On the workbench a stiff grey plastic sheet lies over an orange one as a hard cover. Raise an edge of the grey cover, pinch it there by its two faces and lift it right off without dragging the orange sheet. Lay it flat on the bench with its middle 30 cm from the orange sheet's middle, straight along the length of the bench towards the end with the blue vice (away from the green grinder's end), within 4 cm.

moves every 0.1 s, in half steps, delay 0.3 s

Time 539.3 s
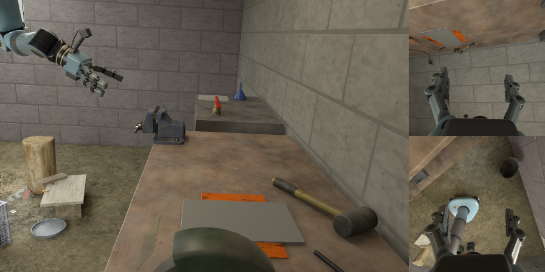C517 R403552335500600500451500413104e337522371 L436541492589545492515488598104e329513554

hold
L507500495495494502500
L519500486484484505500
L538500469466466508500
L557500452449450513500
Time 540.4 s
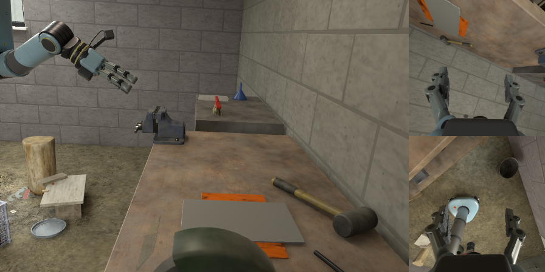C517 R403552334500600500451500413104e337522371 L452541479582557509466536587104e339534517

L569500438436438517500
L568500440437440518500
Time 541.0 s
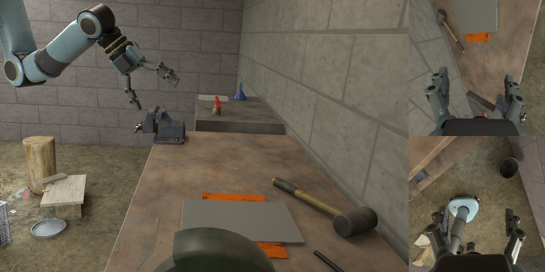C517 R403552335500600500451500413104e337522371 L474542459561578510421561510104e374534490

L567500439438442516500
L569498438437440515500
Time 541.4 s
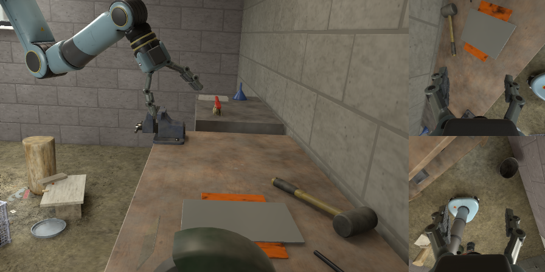C517 R403552335500600500451500413104e337522371 L487542447551586498423544453104e392526484

L563498446459464507500
L548498460480482503500
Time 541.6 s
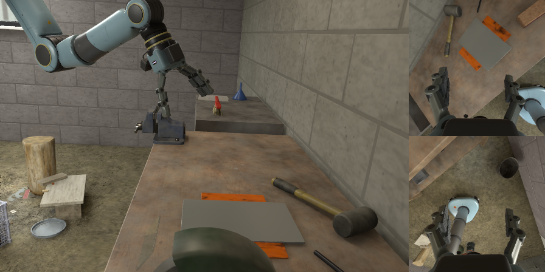C517 R403552335500600500451500413104e337522371 L495542440547588490434527430104e400521482

L526500478494496499500
L509500492
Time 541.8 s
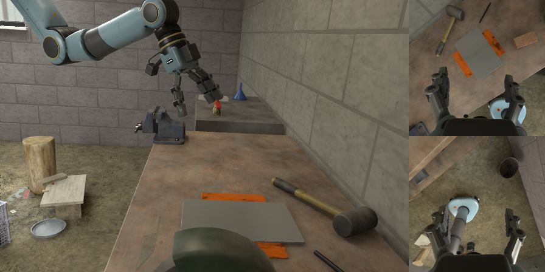C517 R403552335500600500451500413104e337522371 L502542434545588482446510416104e406515480

L500502500
hold
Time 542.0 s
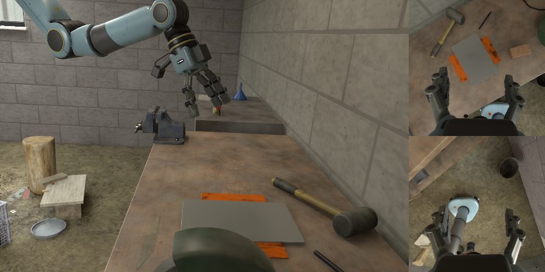C517 R403552335500600500451500413104e337522371 L506542430544587480450505413104e410511477

hold
R500504500 L500502500
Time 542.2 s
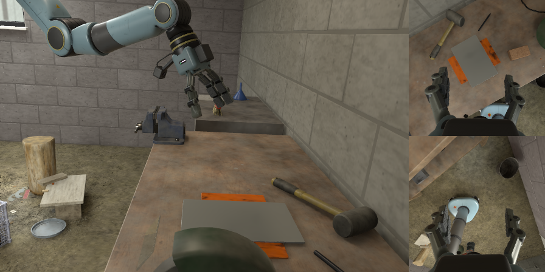C517 R403552335500600500451500413104e337522371 L507542430545587479450505414104e411509476

R500512500e500510500 L500510500e500510500
R500522500e500524500 L499522502e500522500
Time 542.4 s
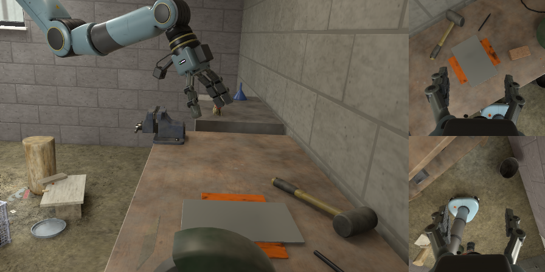C517 R403552335500600500451500413104e337522371 L507542430545587479450505414104e411510476

R500532500e500536500 L499534502e500536500
R500540500e500542500 L500540500e500542500
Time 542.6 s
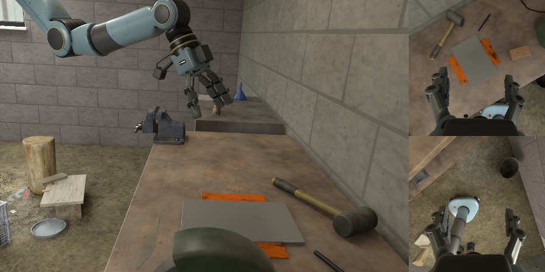C517 R403552335500600500451500413104e337522371 L507542430545587479450505414104e411510476

R500550500e497546501 L500548500e500546500
R497556501e496548503 L500554500e497548501
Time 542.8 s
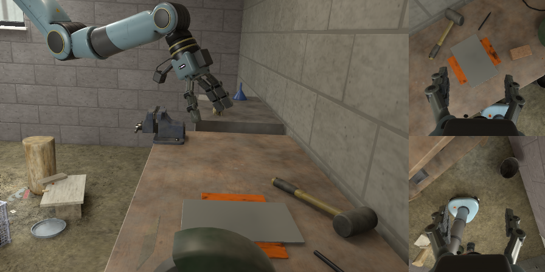C517 R403555335500600500451500413104e337524371 L507545430545587479450505414104e411512476

R497550501e497548501 L499550502e499546502
R500546500e497546501 L499546502e500546500
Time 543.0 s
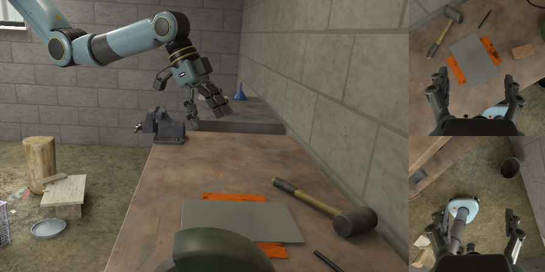C517 R403560335500600500451500413104e337528371 L507550430545587479450505414104e411516476

R500540500e500544500 L499540502e500544500
R499544502e500544500 L498544499e500544500
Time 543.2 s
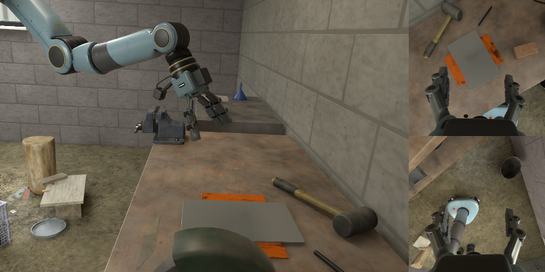C517 R403566335500600500451500413104e337533371 L507556430545587479450505414104e411521477

R499542502e500544500 L500540500e500544500
R499544502e500546500 L498542499e500544500
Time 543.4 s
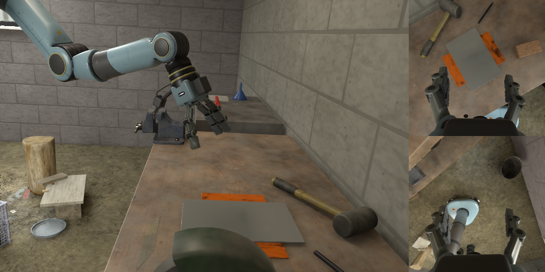C517 R403570335500600500451500413104e337537371 L507560430545587479450505414104e411525477

R500546500e500546500 L499544502e500546500
R498546499e500546500 L500544500e500546500
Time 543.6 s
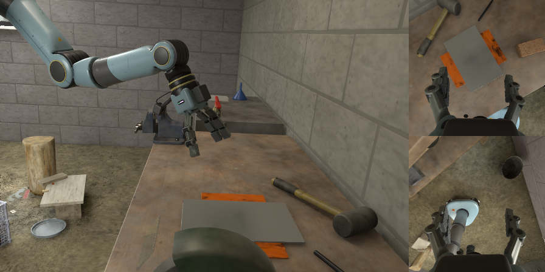C517 R403575335500600500451500413104e337542371 L507565430545587479450505414104e411530477

R497546501e500546500 L500544500e500546500
R497546501e500546500 L500542500e500544500
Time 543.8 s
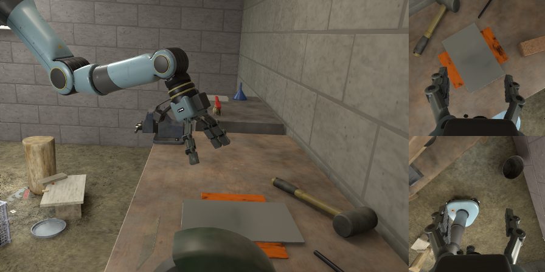C517 R403579335500600500451500413104e337546371 L507569430545587479450505414104e411534477

R499548502e500544500 L497544501e500546500
R499546502e500544500 L499542502e500544500
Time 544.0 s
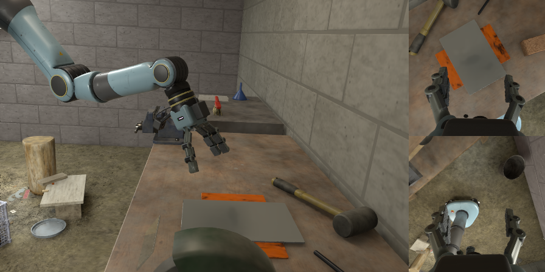C517 R403584335500600500451500413104e336551371 L507574430545587479450505414104e411539477

R499544502502500501500e501544498 L499542502e500544500
R497546501e501544498 L500542500e501544498
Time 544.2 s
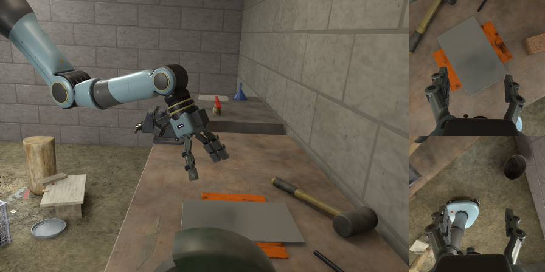C517 R403589335500600500451500413104e336556371 L507578430545587479450505414104e411544477

R498546499e501544498 L498542499e501546498
R497546501499500502500e502546501 L498540499e501546498
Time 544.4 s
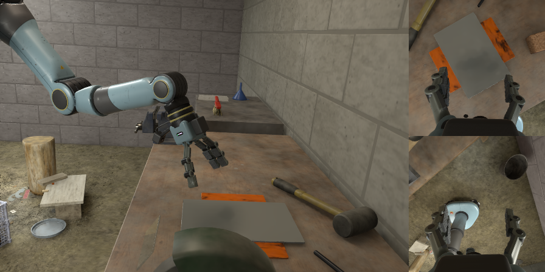C517 R403594335500600500451500413104e336560371 L507583430545587479450505414104e411548477

R497546501e502546501 L500540500e501546498
R499542502e502546501 L500538500e503546499
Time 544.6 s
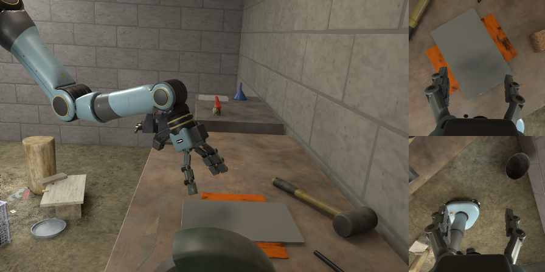C517 R403599335499600501451501413104e336565371 L507587430545587479450505414104e411553477

R499534502e504544497 L500528500e503544499
R499522502502500501500e504530497 L499518502e503530499
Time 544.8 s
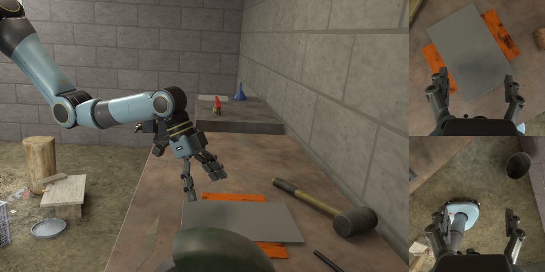C517 R402603335499600501451500413104e336569371 L507592430545587479450505414104e411558477

L499506502
R498500499500500500500
